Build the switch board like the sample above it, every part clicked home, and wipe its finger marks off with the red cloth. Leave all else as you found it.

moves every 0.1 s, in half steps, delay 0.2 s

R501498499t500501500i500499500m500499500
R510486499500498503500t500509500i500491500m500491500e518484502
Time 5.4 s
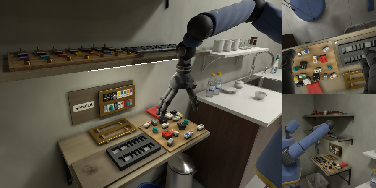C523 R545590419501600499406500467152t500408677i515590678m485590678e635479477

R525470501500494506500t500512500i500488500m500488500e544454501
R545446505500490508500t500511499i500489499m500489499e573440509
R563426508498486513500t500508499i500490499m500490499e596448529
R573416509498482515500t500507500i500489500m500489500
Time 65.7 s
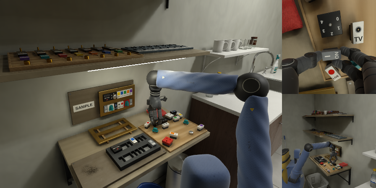C523 R523643483500600500535500406029t500474675i515534678m485518674e609556404

R498482498t500502499i500490498m500506502
R499466496t500501500i500492499m500506502
R495450489t500501500i500493499m500505502
R489446478500498498500t500501500i500494499m500504501
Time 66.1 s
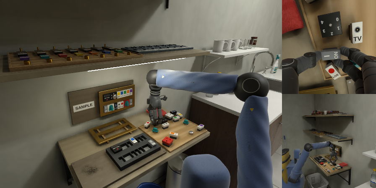C523 R523640483500600500535500406034t500472676i515533678m485524676e608555403

R474460454500496498500t500501500i500495499m500503501
R461482428500496500500m500503500
R454492409500494500500t500501500i500496499
R449496400500494500500
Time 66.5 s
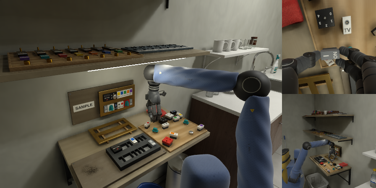C523 R518632474500600500537500407037t500470677i515532678m485528678e605551396

R444496393500494500500e508492483
R444496392498492500500t500503499i500495499m500499500e506494483
R446494394498492500500t500504499i500494499m500498500
R446496396498494502500t500505499
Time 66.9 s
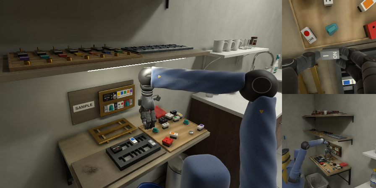C523 R507631452501600501542500409038t500469677i515532678m485529678e607549391

R446496394498494502500
R448496394498494502500t500503499i500495499
R444496393498494500500t500502499i500495499m500501500
R444496393498492500500i500496499
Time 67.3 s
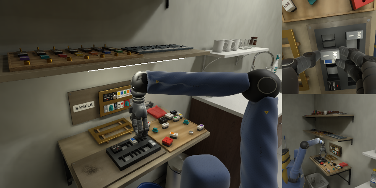C523 R496631430500600501546500411037t500470677i515532679m485527678e606549389

R447496402498494502500t500502499m500502500e480498497
R452496409498494502500m500501500
R462498424t500504499i500494499m500499500
R468498439498496502500t500507498i500493498m500497499
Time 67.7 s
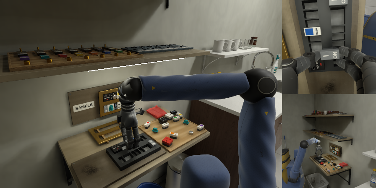C523 R486630409501600501550500413038t500470676i515532678m485529678e600547387

R477500459t500508498i500492498m500496499
R485500474498498500500
R492500487t500505499m500499500
Rt500504499i500493498m500501500
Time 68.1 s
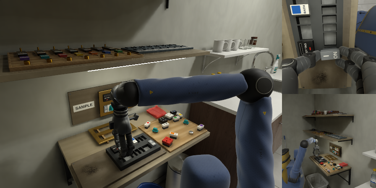C523 R481631400501600500551500414035t500471676i515532678m485526677e597548387

Rt500503500i500494499m500502501
Rt500502500i500495499
Rt500502500m500502501
R498502500500506500500t500502499i500496499m500502500
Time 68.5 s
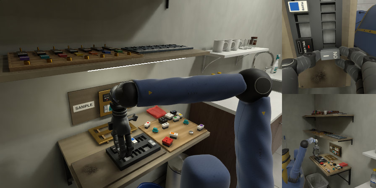C523 R481631399501600500552499414037t500470677i515532678m485527677e597548387

R500504500498512500500t500501499
R500512500
R498518500t500503499i500495499
R498518498t500506499i500494499m500498500
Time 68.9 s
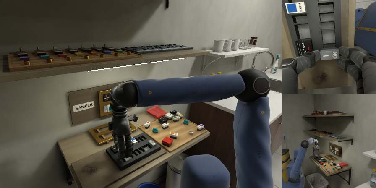C523 R481632399500600499547499412038t500469676i515532678m485528678e597549390

R498514498t500509498i500491498m500495499
Rt500510498i500490498m500494499
R498502498t500507498i500491498m500497499
Rt500505499i500492498m500501500
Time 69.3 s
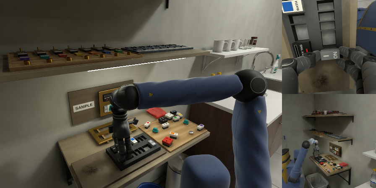C523 R481635400501600499547498412034t500471676i515532678m485525677e597550393

Rt500503499i500493498
Rt500501500i500494499m500504501
R496498497500502500500i500495499
R496500497t500501500m500503501
R496504497i500496499
